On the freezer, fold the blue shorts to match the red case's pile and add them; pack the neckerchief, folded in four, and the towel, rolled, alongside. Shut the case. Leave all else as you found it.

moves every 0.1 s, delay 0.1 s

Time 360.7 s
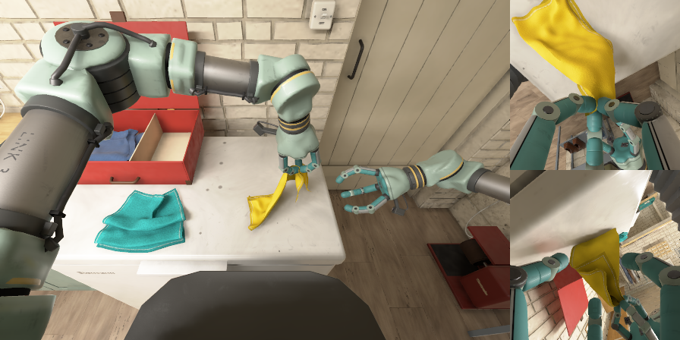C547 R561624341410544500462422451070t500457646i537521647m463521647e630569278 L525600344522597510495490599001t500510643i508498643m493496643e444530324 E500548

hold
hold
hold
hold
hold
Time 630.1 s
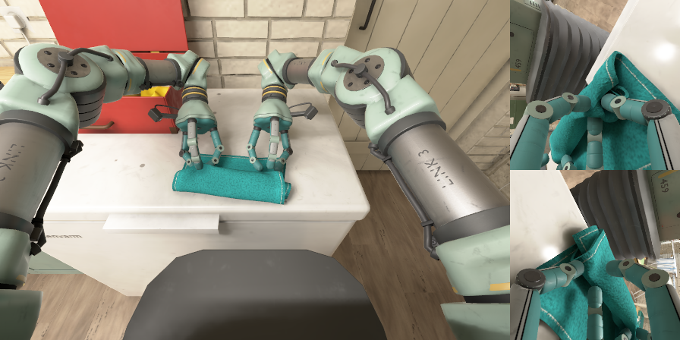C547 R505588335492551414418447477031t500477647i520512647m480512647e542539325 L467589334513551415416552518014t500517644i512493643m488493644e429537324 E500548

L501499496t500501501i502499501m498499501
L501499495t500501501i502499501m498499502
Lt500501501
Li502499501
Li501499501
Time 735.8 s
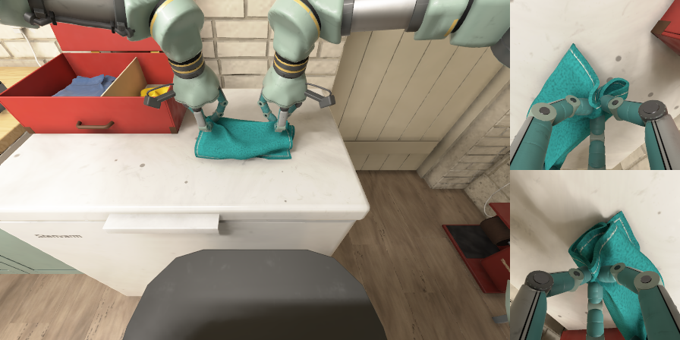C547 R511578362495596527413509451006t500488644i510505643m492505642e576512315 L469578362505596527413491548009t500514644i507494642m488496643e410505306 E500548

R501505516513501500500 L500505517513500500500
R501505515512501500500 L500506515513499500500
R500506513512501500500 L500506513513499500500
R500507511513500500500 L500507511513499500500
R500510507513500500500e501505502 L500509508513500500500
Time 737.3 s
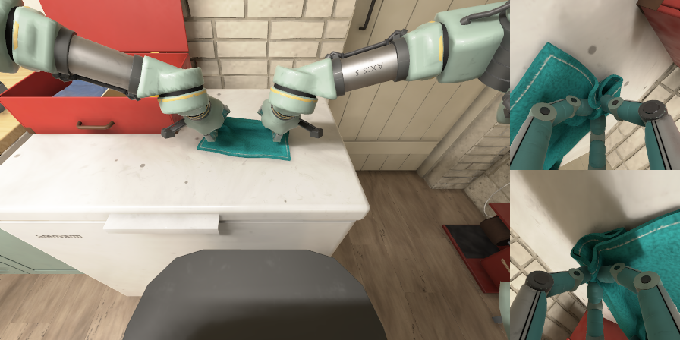C547 R511589373494577564413528459006t500488644i510505643m492505642e577519317 L469589373504576564412472539008t500514644i507494641m487497643e410511310 E500548

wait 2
Ri476487482m523487483 Lt500479488i480513485m526511482
Rt500513493i483491489m516491490 Lt500485492i487510491m520507489
Rt500500499i497499498m501499499 Lt500497498i501502500m506499498
Rt500491502i508505503m491505504 Lt500506502i511496505m495493503
Rt500490502i509506503m489507504 Lt500508502i513495505m494492503
Rt500490503i509506504m489507504 Lt500508502i512495504m493492503
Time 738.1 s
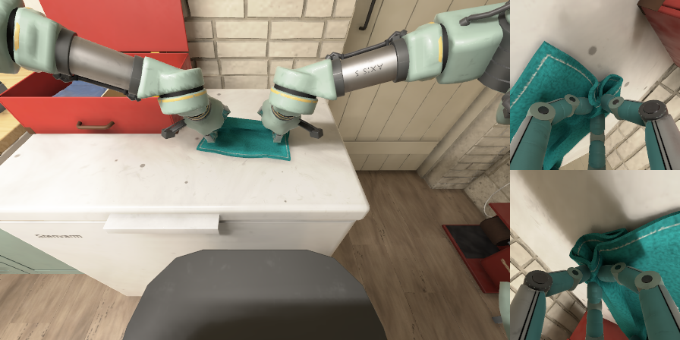C547 R511589374494577564413528459011t500485645i512506644m489505643e577519317 L469589373504577564412472539013t500516645i510493643m486495644e410512310 E500548

Rt500496501i505503502m494504502 Lt500504501i507497502
Rm498501500 Li501499500m499499500
Ri502501500 Li499500500m499500500
Ri502502500
R500498499t500498500i504503500m499501500 L501497499t500502500i501499500m499500500
R500497499
Rt500499500i504502501 L500497499t500501500
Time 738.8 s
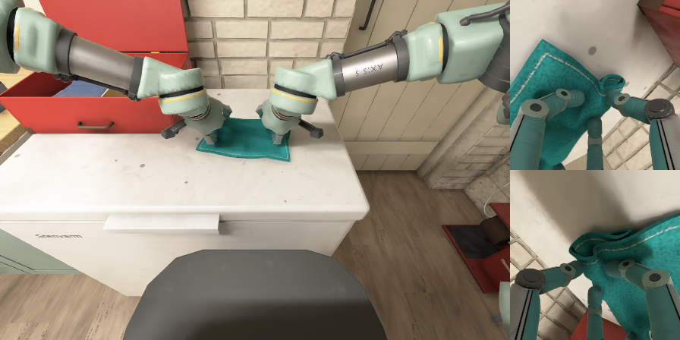C547 R511589374494577564413528459031t500476647i520512646m480511646e577519317 L469589373504576564412472539031t500524647i520488647m480488647e410512310 E500548

hold
Rt500498500i505503501m498501500 L500498499t500502500i502499500m498499500
R500498499 L500497499
R500497498t500497500i506503500m497502500 L500496499t500503500i503498500m497498500
R500496498 L500496499
R500495498m498501500 L500495498m498499500
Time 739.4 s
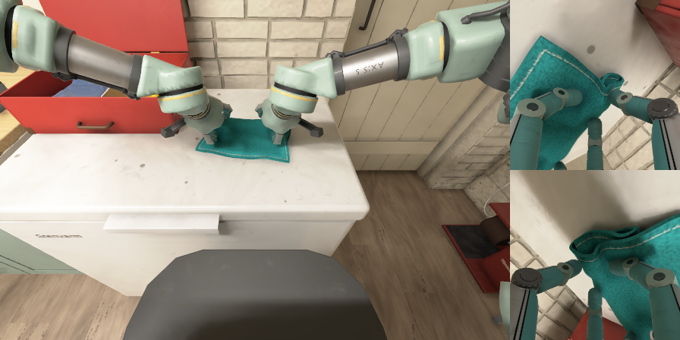C547 R511588374494577564413528459037t500473647i524514646m478513647e577519317 L469588373504576564412472539037t500527647i523487647m478487647e410511310 E500548

R500494498498500500500i503502501 L500494497498500500500
R500493496495500500500 L500493496495501500500
R501490494492500500500i501501501 L500491494491501500500
R500488492489500500500i499499500 L500488492489500500500
R500487491487500499500i497498500 L501487490487500500500e504490496
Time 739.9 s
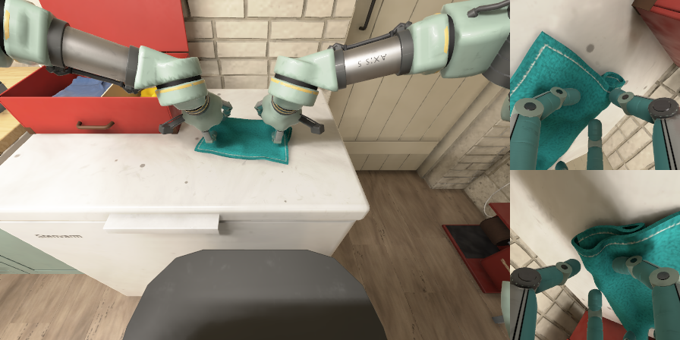C547 R511587373495579561413526458042t500472647i528516647m476514647e578517316 L469587372504579561413473541040t500528647i524486647m476486647e409510309 E500548

R500488490485500499500 L500487489485500500500e505491497
R501489488484500499500 L500489489484500500500e506493498
R501490488483500500500 L500490489483500500500
R502491488483499500500 L500491488484501501500
R502491488484499500500 L499491488484501501500
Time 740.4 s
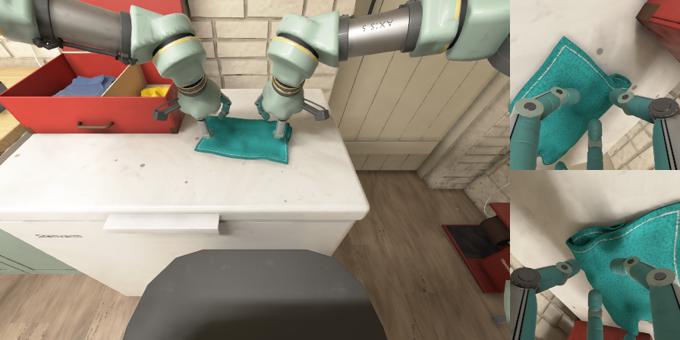C547 R511582368496590543413518454040t500472647i525514647m476514647e577514315 L469582368504590543413482545040t500528647i524486647m476486647e410505307 E500548

R502492488485499499500 L498492488484501501500
R502494488486500499500 L498494488485500500500
R502495490488500499500 L498496490488500500500
R502497492490500500500 L498497492491500500500
L499498495494500500500
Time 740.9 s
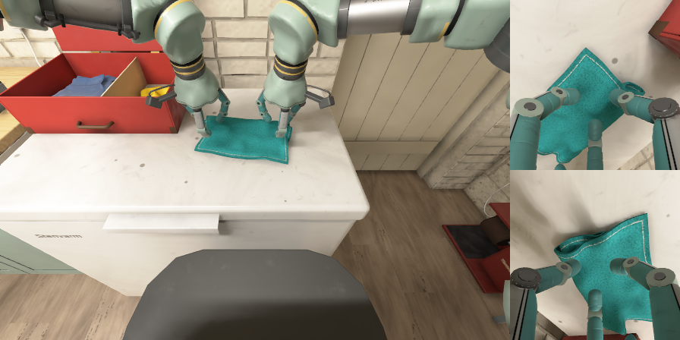C547 R512580363496597523414508451040t500472647i525514647m476514647e575513315 L468580363504597523413492549040t500528647i524486647m476486647e412505308 E500548

hold
hold
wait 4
L499499499
hold
hold
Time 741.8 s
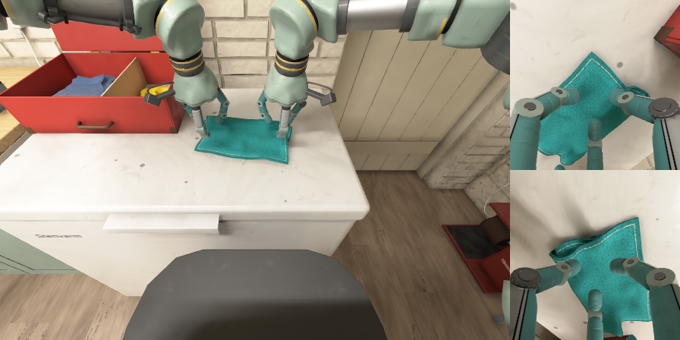C547 R512580362496598518414505450040t500472647i525514647m476514647e575513315 L468580362504598517413495549040t500528647i524486647m476486647e413505308 E500548

R500500497500501500500i499500500 L499500501499501501500
R499502496500503500500t500501500i498499499m501499500 L500503504498503501500i499500500
R498505495500505499500i499499500 L500506508497504501500
R497507494500506499500i498499500 L500509510496506501500
R496510494500507499500t500504499i494497498m505497498 L500511511495507501500
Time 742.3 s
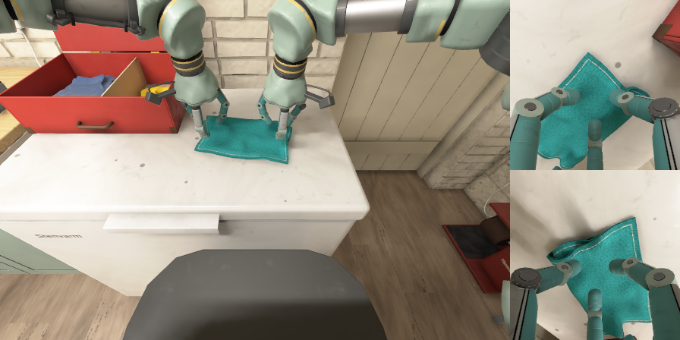C547 R512581361497598518412506453038t500473647i524513647m477513647e574513316 L468581364503599515415495552040t500528647i524486647m476486647e413506309 E500548

R496511493500508500500t500501500i499500500m501500500 L500512511494508501500t500499500i500501500m501500500
R497513494500508500500t500504499i496497498m505498499 L500513509493508501500
R498513495500508500500t500499501i502501501m499501501 L501514506493508501500
R499514497500506500500e494506504 L501515503495507500500
R499514497500505500500e495507504 L500515501497505500500
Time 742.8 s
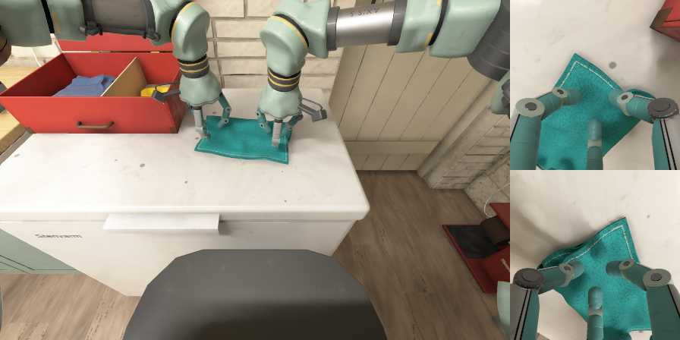C547 R511586359500598518407506463032t500476646i520512646m480512646e573515317 L468587367503600505421499561038t500527647i524487647m477486647e418512313 E500548

R500515498 L500515500
R500514498 L500514499
R500512499 L500512499
R500510499 L500509499
L500506499
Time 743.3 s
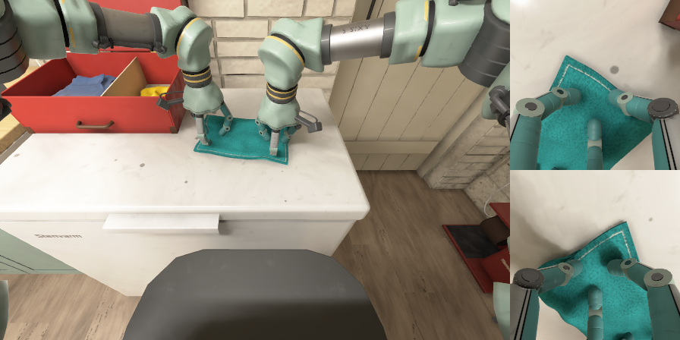C547 R510592359500598518406506466035t500475647i522513647m478513647e572518318 L468593368504600503423501564038t500527647i524487647m477486647e419516316 E500548

hold
Rt500500499
hold
Li499499500
Lt500501500
Rt500502500i496498499m504498499 Lt500497499i496501499m502502499
Rt500510497i486492494m514492494 Lt500492497i491505497m508505497
R501501500501500499500t500519492i476486486m525486486 Lt500485494i483510492m517510492
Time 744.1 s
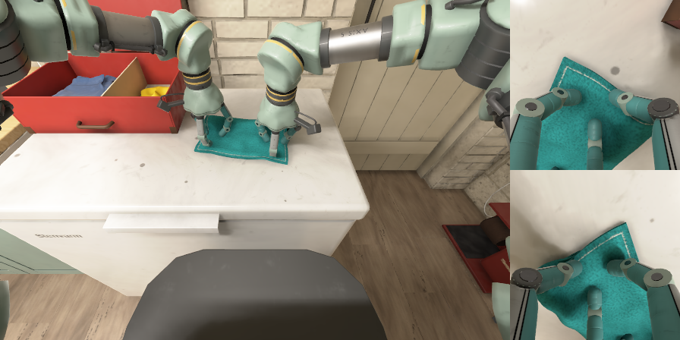C547 R510593359500598518406506466034t500475646i521512646m478512646e572519319 L468594368504600503423501564037t500527647i523487646m477487646e419517316 E500548

Rt500524487i471484480m530483479 Lt500479490i475515485m526515485
R500500500502500500500t500519490i479488485m522487484 L499501498500500501500t500479489i475515483m526515483
R500499499502500500500t500515493i482491489m519490488 Lt500485493i482510488m520511488
Rt500515492i481490487m520490486 Lt500486493i481510487m520511487
Rt500516491i480489486m521489485 Lt500486493i481511487
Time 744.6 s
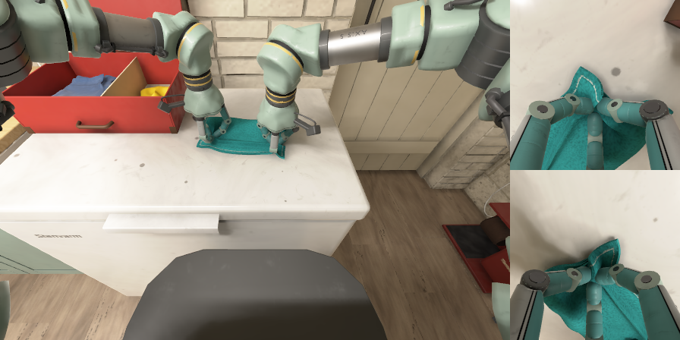C547 R510594360500598520406507466005t500487642i508504640m491504641e572518318 L468595368503600503423501564006t500511641i509495640m490494640e419517316 E500548

R501500500502500500500i479489485m522489484 Lt500485492i480511486m521512486
Li480512485m521513485
R501500500502500499500t500517490 Lt500484491i479512485m522513485
Li479512484m522513484
R500500500501500499500i479488485
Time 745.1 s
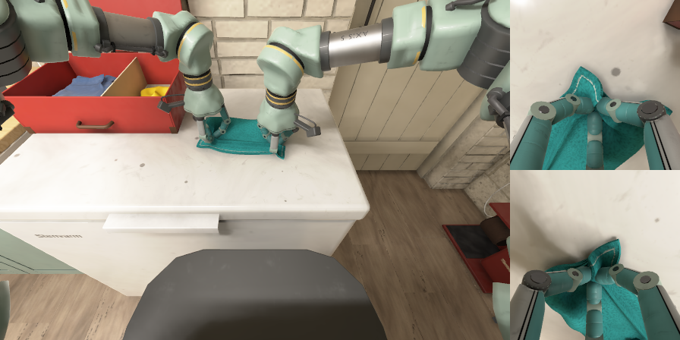C547 R510594360501598522406508466005t500488642i508504641m491504641e572518319 L468594368503600503423500564005t500511642i508495642m490494642e419517316 E500548

R500500500502500500500m522488484 Lt500483490i478512483m523513483
hold
R501500500502500500500 L499501498
Ri478488484m523488484
Rt500518490
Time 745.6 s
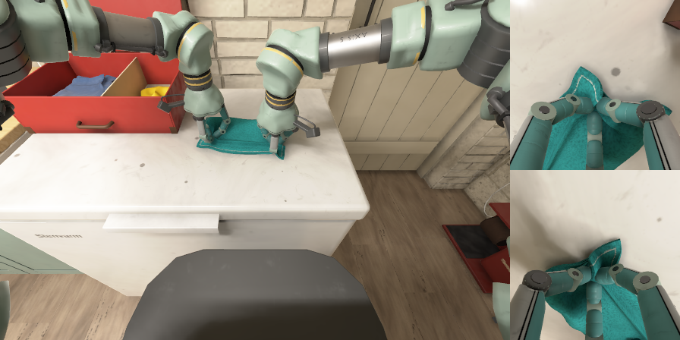C547 R510594360501597524406509466005t500487643i508504641m491504642e572518318 L468594368503600503423500564005t500510642i508495642m490494642e419517316 E500548

hold
Rm523488483
Li478513483
R500500499t500519489i477487483m524488482
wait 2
Rm524487482
L500500499
R500497499 L500498499
R500494499 L500495498
R500490499 L500490498t500483490m523514483
R500486499i476487482 L500486498
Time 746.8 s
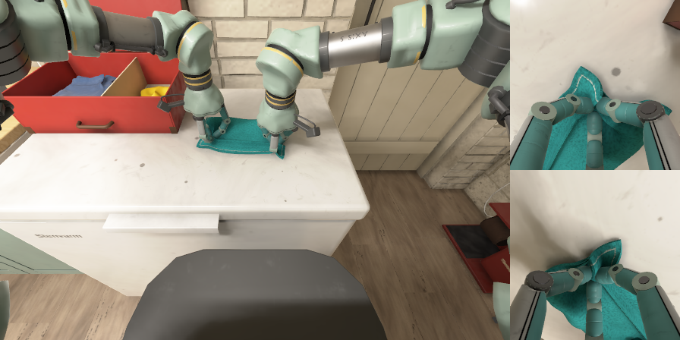C547 R510593360502597524406510467004t500488644i508504642m491504643e572517318 L468594368503600503423500564005t500510642i508495642m491494642e419516316 E500548

R501482499t500520488 L500482499
R501479499m525488481 L500479499
R501477499 L500477499t500482489
R500476499 L500476499
R500476499m525487481 L500476499
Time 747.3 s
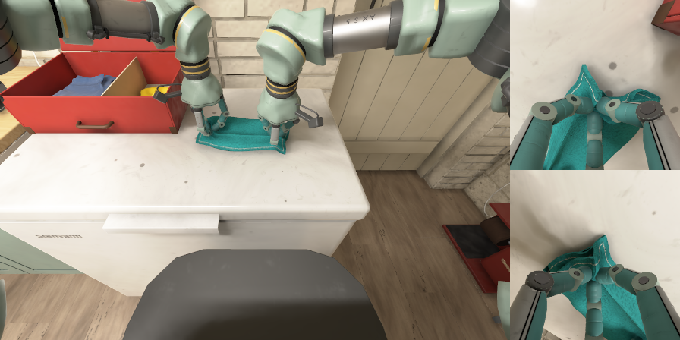C547 R510587360501597524406510467004t500488644i508505642m491503643e572514316 L468587368503600503423500564005t500510643i508495642m491494642e419513314 E500548

R500477499 L500477499i477513482m523514482
R500484498i476486481 L500483498
hold
hold
hold
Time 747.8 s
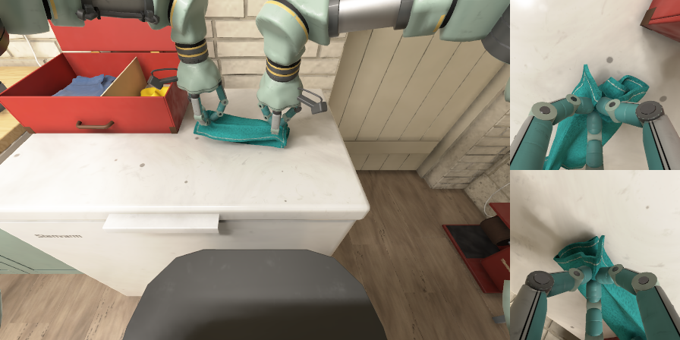C547 R510579360501597524406510467004t500488644i508504643m492503643e572510315 L468580367503600503423500564005t500510643i508495642m491494642e420509313 E500548

hold
R501494501500499500500 L499494500501499500500
R501488503 L499488500503499499500
R501481506500497501500 L499480501505497499500
R501475508500496501500 L499474502506497499500
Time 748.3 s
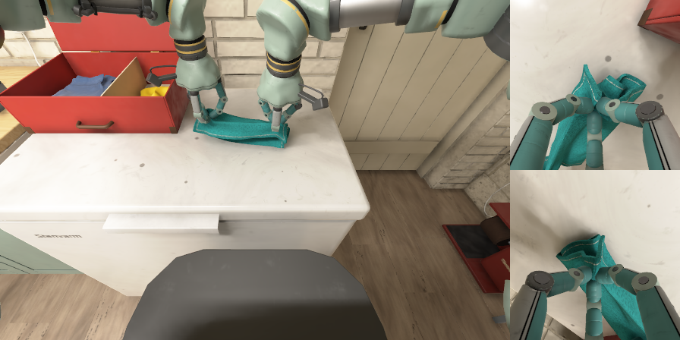C547 R510577361501597524407510466004t500488644i508504643m492503643e572509314 L468578368504600505422500563005t500510643i508495642m491494642e420508312 E500548

R502471511501496501500 L499469503507496498500
R502468512501496501500 L499466504508495498500
R501467513500495501500 L499466505508495498500
R501466513500495501500 L499465505508495498500
R501465513500495501500 L499466506508495498500
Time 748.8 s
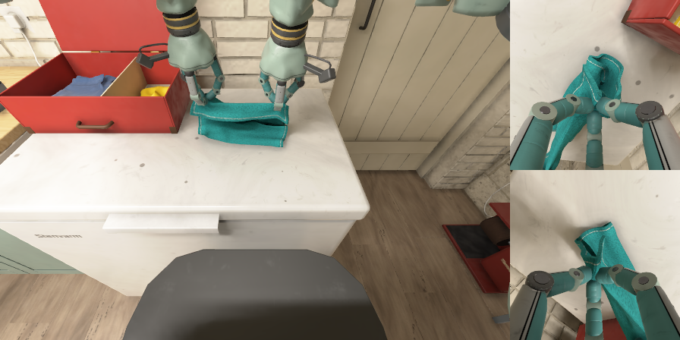C547 R511565366498597524409508460004t500488644i508504643m491503643e571505312 L467565370505599515419495558005t500510643i508495642m491494643e418503308 E500548

R501466514501495501500 L499465506509495498500
R501466514504496500500 L500466507510496499500
R502466514508497500500 L500466508511497499500
R501466513511498500500 L500466509511498500500
R501467513512499500500 L500466509512498500500
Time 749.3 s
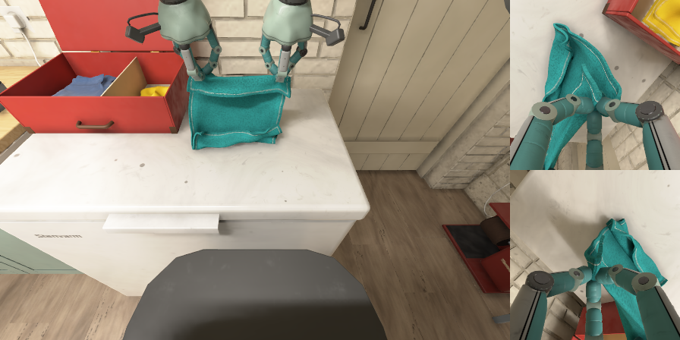C547 R511552372496596529411509455004t500488644i508505643m491503643e568501310 L467552374506596529415490552005t500510643i508495642m491494643e417497304 E500548

R501467514512499499500 L499466511512498500500e505487492
R501468514512499499500 L499467511512498500500
R501467515512498499500 L499468512512498499500
R501468515512499500500 L500468513512498499500
R502468516512499500500 L500468514512498500500
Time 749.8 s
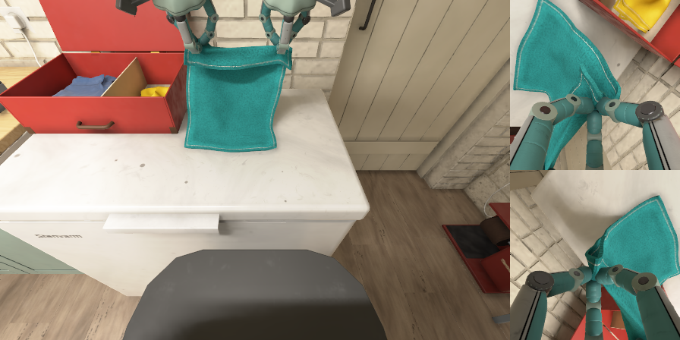C547 R511539379496590544412518455004t500488644i507505643m491503643e566496307 L467539379506590544414482547005t500510643i508495642m491494643e418491300 E500548

R501469516512499500500 L500469515512498500500
R501469517512499500500 L500469515512498500500
R501469518512499500500 L500469516512499500500
R501468519513500500500 L500467517512499500500
R501467519513500500500 L500467519513500500500
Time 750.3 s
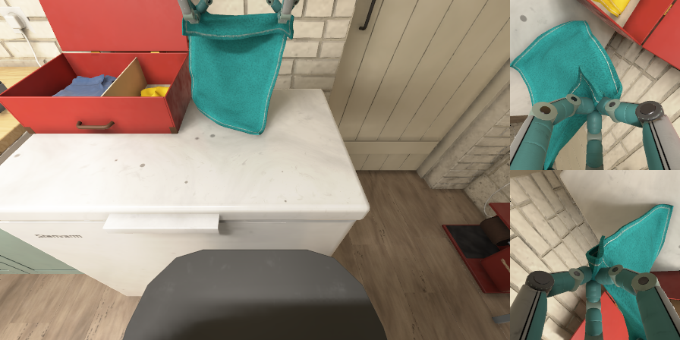C547 R511526387495581558413525458004t500488644i507505642m491503643e565493305 L467526387505581558413475542005t500510643i508495642m491494643e420489298 E500548

R501466520513500500500 L500467520513500500500
R501468521513500500500 L500469522513500500500m524514482
R501471523513501500500 L500472523513499500500
R500476524513501500500 L500476525513499500500
R500483526513501500500 L500483526513499500500
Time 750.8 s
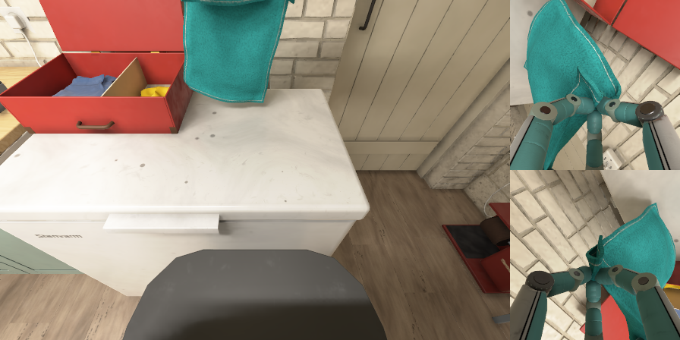C547 R511513397495569572413532463004t500488644i507505642m491503643e561492305 L467513396504569572412468536004t500510643i508495642m491494643e423488298 E500548

R501489527513500500500 L500488527513500500500
R501494529513500500500 L500493529513500500500
R501497530512500500500 L500496530512500500500
R501499531511501500500 L500498531511500500500
R501499531510501500500 L500499530510500500500m524514481
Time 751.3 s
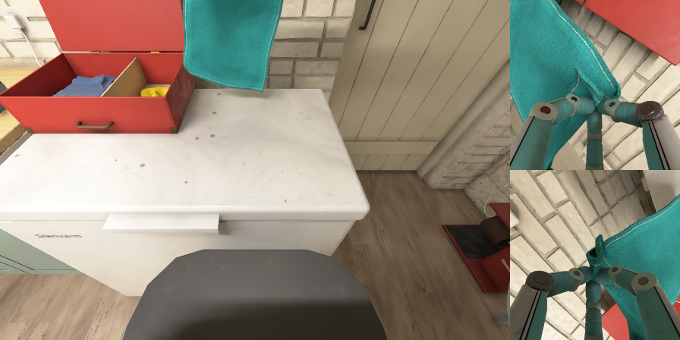C547 R511509409495556583413538469004t500488644i507505642m491503643e558495308 L467509409504556583412463530004t500510643i508495642m491494643e426491302 E500548

R501499526509500501500 L500500526509500500500
R501499520507500500500 L500500521507500500500
R501499512 L500499512505500500500
R501499505503500500500 L499499505
R501499500
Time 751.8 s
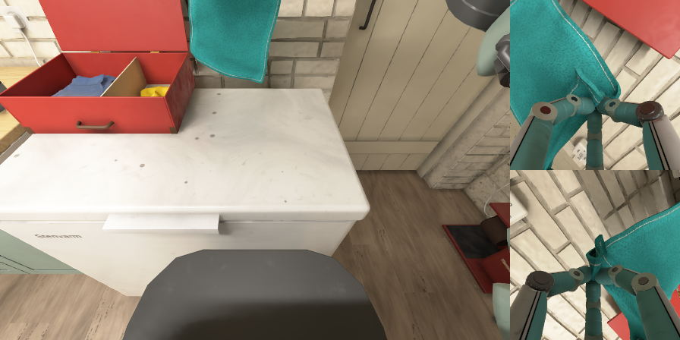C547 R511509419495548588413541473004t500488644i507505642m491502643e554500311 L467509418504547588412460526004t500510643i508495642m491494643e429496306 E500548

hold
hold
hold
hold
L500499498
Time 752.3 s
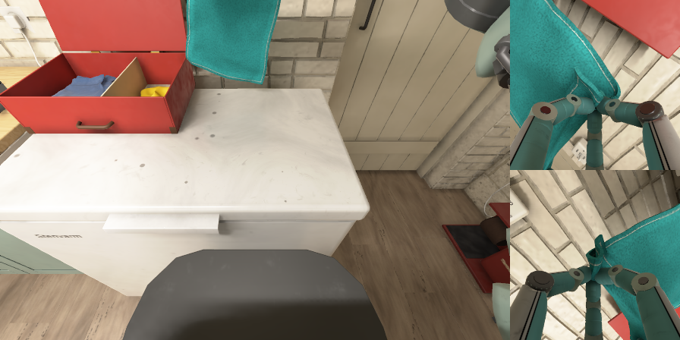C547 R511509419495547588412541474004t500488644i507505642m491503643e554501312 L467509419504547588412460526004t500510643i508495642m491494643e429496307 E500548

hold
hold
hold
hold
hold
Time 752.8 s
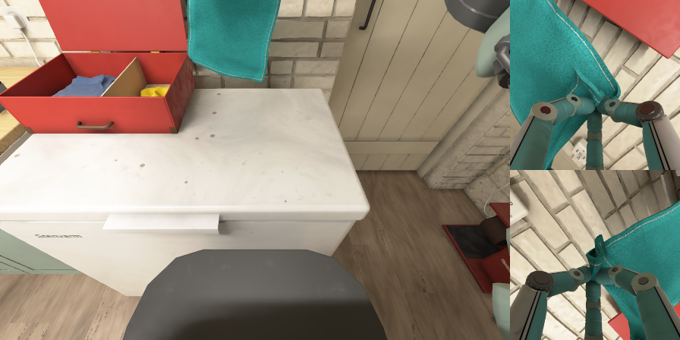C547 R511509419495547588412541474004t500488644i507505642m491503643e554501312 L467509419504547588412460525004t500510643i508495642m491494643e429496307 E500548

hold
hold
hold
hold
hold
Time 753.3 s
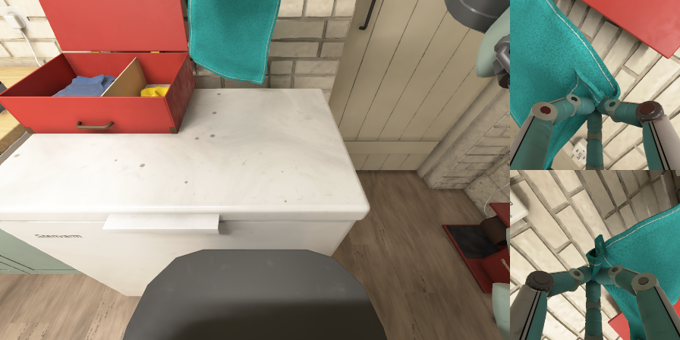C547 R511509419495547588412541474004t500488644i507505642m491503643e554501312 L467509419504547588412460525004t500510643i508495642m491494643e429496307 E500548

hold
hold
hold
hold
hold
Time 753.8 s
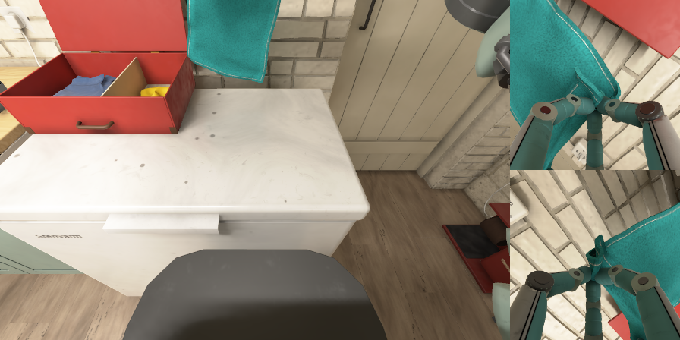C547 R511509419495547588412541474004t500488644i507505642m491503643e554501312 L467509419504547588412460525004t500510643i508495642m491494643e429496307 E500548

hold
hold
hold
hold
hold
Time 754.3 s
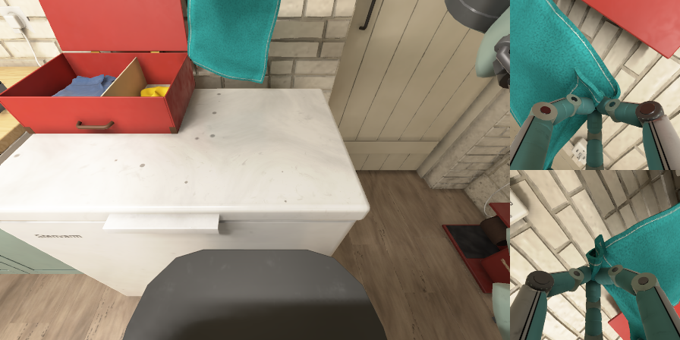C547 R511509419495547588412541474004t500488644i507505642m491503643e554501312 L467509419504547588412460525004t500510643i508495642m491494643e429496307 E500548

hold
hold
hold
hold
hold
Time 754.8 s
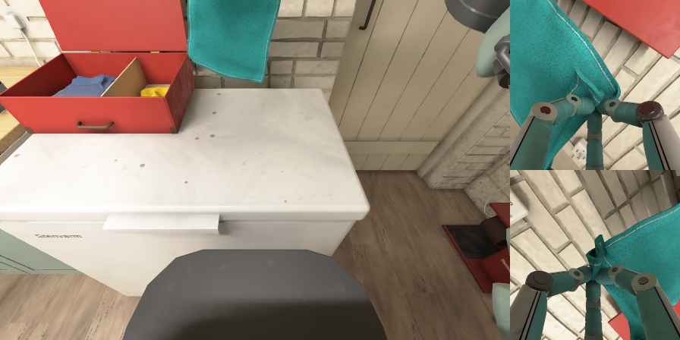C547 R511509419495547588412541474004t500488644i507505642m491503643e554501312 L467509419504547588412460525004t500510643i508495642m491494643e429496307 E500548

hold
hold
R502499498 L501499498
R503498497 L503498498
R505498496499500500500 L505498497
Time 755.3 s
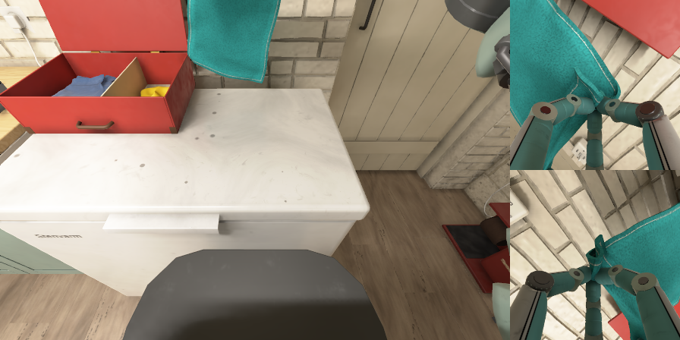C547 R511509419495547588412541474004t500488644i507505642m491503643e554501312 L467509419504547588412460525004t500510643i508495642m491494643e429496307 E500548

R507498496 L506498496
R508498495 L507498495499500500500
R509499495 L508498494
R509498495 L508498494
R509499495499500500500 L508498495
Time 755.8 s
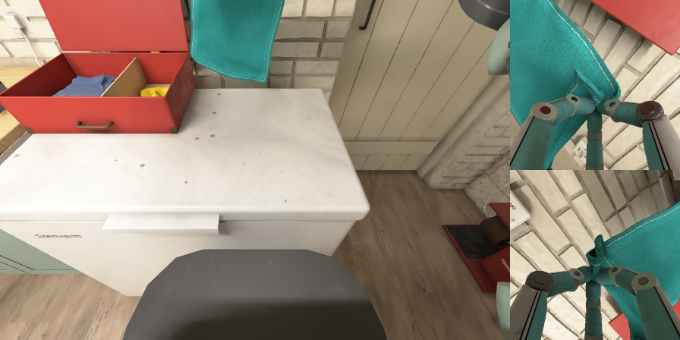C547 R513509418495547588412540473004t500488644i507505642m491502643e557500311 L469509418504548588412460526004t500510643i508495642m491494643e431496307 E500548

R509498495 L508498495
R509498494 L508498495499500500500
R509498494 L508498495
R509498494499500500500 L508498495
R509498495 L508499495
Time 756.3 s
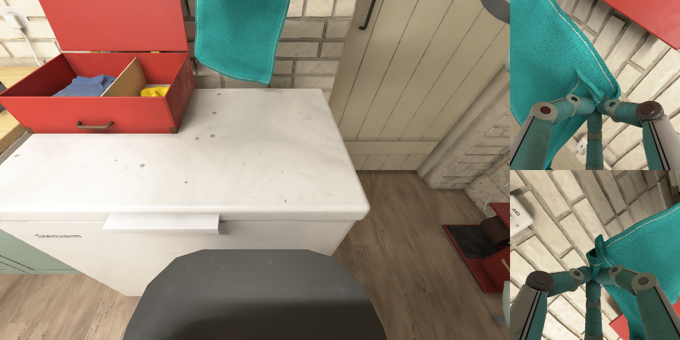C547 R517509417495548587412540473004t500488644i507505642m491503643e560499310 L473508416504549587412460526004t500510643i508495642m491494643e433495306 E500548

R508498495 L508499495499500501500
R508498495 L507499495
R508498496 L506498495
R507499496499501500500 L505498495
R505499496 L504498496
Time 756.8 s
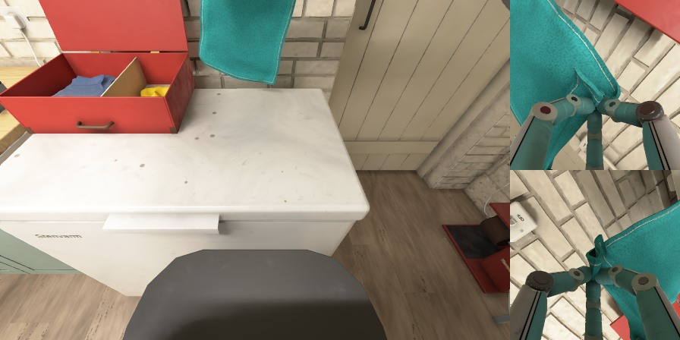C547 R520508415495549587412540472004t500488644i507505642m491503643e564499309 L476508415504550587412460527004t500510643i508495642m491494643e435494306 E500548

L502499497
hold
L500499498
hold
hold
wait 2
